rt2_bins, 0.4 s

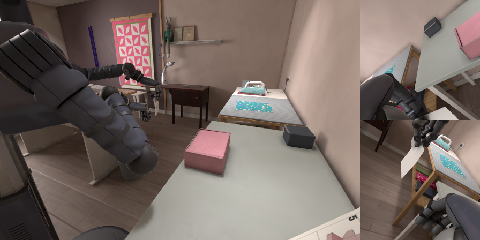R 385 40 1007, 18 14 -97, 95 22 21, 50, tips 15 15 124, 21 79 125, 4 79 126, -12 79 121, -28 82 109. L 562 170 1076, 24 -6 -97, -73 65 -22, 0, tips 15 -41 123, 21 -51 125, 4 -52 124, -13 -47 121, -28 -50 110. Base. Camera 87 -694 1316, 56 74 -37, 79 -61 -1

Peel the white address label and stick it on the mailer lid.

0 153 63 140 111 139 126 123 128 128 128 128 128 128 128 128 128 128 128 128 128 128 128 130 58 149 125 120 89 255 128 128 128 128 128 128 128 128 128 128 128 128 128 128 128 128 128 128
